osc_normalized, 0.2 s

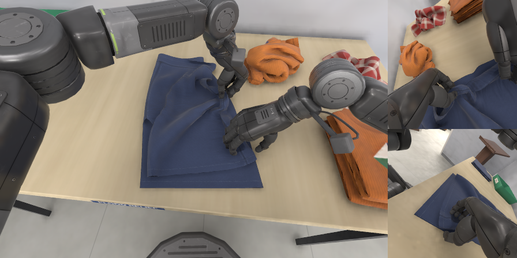R 379 -138 24, 0 0 -100, -4 100 0, 47, tips 15 16 124, 21 78 125, 4 78 125, -12 76 122, -27 78 109. L 546 -93 41, -9 30 -95, -27 91 31, 0, tips 17 -45 122, 20 -60 126, 4 -55 124, -12 -51 122, -28 -53 109. Base. Head -1 46. Camera 162 -3 440, 56 -1 -83, -2 -100 0

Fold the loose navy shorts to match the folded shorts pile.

[0.000, 0.000, 0.000, 0.000, 0.000, 0.000, 0.15, 0.000, -0.003, 0.000, 0.000, -0.003, 0.000, 0.000, -0.017, 0.000, 0.000, -0.009, 0.000, 0.000, -0.007, 0.000, 0.000, 0.000, 0.000, 0.000, 0.000, 0.000, 1.00, 0.000, 0.000, 0.000, 0.000, 0.000, 0.000, 0.000, 0.000, 0.000, 0.000, 0.000, 0.000, 0.000, 0.000, 0.000, 0.000, 0.000, 0.000, 0.000, 0.000]
